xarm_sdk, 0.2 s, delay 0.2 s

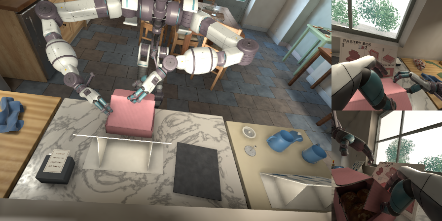R 683 -237 128, 17 67 -72, 76 37 54, 40, tips 21 27 153, 30 88 155, 6 88 154. L 635 -102 255, -10 -72 -68, -99 5 9, 86, tips 21 -5 153, 30 -111 155, 6 -111 154. Base. Camera 1331 -30 917, -65 13 -75, 0 99 17
right.set_servo_cartesian([682.7, -237.0, 127.9, 143.3, -26.5, 134.6])
right.set_gripper_position(288)
right.move_thumb(21.4, 27.3, 153.4)
right.move_index(29.9, 87.8, 154.5)
right.move_middle(6.1, 88.4, 154.5)
left.set_servo_cartesian([634.8, -101.8, 254.5, 172.6, -46.5, -87.4])
left.set_gripper_position(612)
left.move_thumb(20.9, -5.1, 153.3)
left.move_index(30.0, -111.4, 154.7)
left.move_middle(5.9, -110.9, 154.2)
base.move(0.0, 0.0, 0.0)

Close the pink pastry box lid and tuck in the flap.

right.set_servo_cartesian([684.5, -240.2, 133.8, 143.3, -26.5, 134.6])
right.set_gripper_position(310)
right.move_thumb(21.4, 25.3, 153.4)
right.move_index(29.9, 88.0, 153.5)
right.move_middle(6.1, 90.4, 154.5)
left.set_servo_cartesian([629.8, -148.9, 226.3, 167.7, -46.3, -82.0])
left.set_gripper_position(613)
left.move_thumb(21.0, -5.0, 153.3)
left.move_index(30.0, -111.6, 154.7)
left.move_middle(5.9, -111.1, 154.3)
base.move(-0.1, 0.0, 0.0)
